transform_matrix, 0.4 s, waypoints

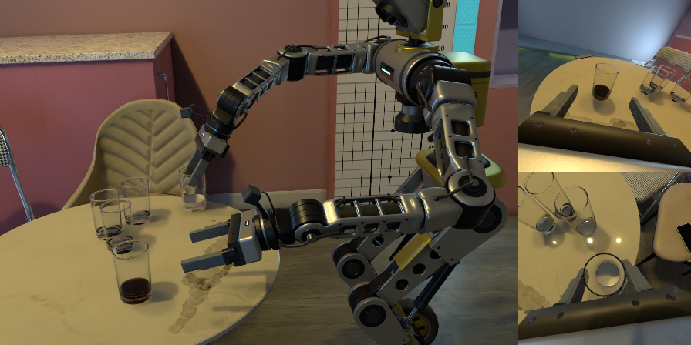R 614 108 815, 53 10 -84, 19 -98 0, 63. L 583 497 825, 96 -7 -25, -7 -100 0, 93. Camera 499 1330 1287, -4 -93 -36, -100 5 -3
right matrix: 0.825 0.191 0.532 0.614 0.163 -0.981 0.100 0.108 0.541 0.005 -0.841 0.815; gripper: 0.063
left matrix: 0.254 -0.069 0.965 0.583 -0.017 -0.998 -0.067 0.497 0.967 0.001 -0.254 0.825; gripper: 0.093

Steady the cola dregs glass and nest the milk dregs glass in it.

right matrix: 0.825 0.191 0.531 0.610 0.163 -0.982 0.100 0.115 0.540 0.004 -0.841 0.862; gripper: 0.053
